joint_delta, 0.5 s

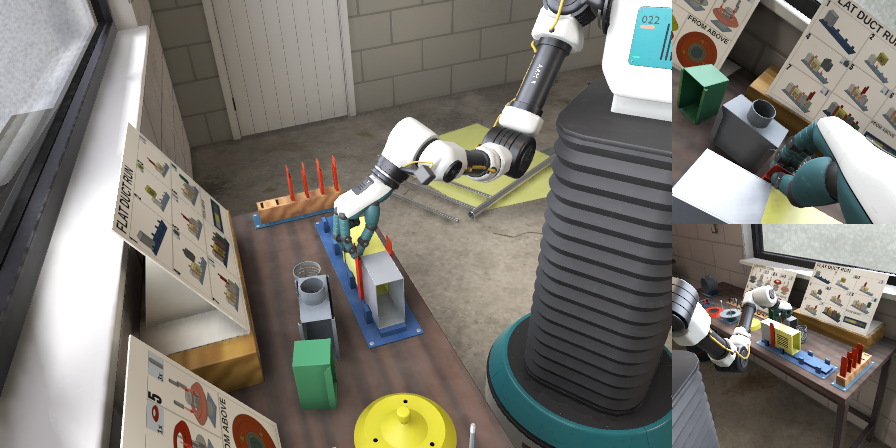R joints 31 6 88 -13 -74 34, 609 -324 924, 20 2 -98, 81 -56 16, 0, tips 16 43 124, 24 53 125, 7 52 125, -10 43 56, -22 41 51. Torso joints 353. Base. Camera 1207 197 1521, -60 -57 -56, -63 77 -10

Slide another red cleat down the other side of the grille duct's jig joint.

R497500494500504502501t500510496i499495498m499495497r500500500l500500500 B500500500
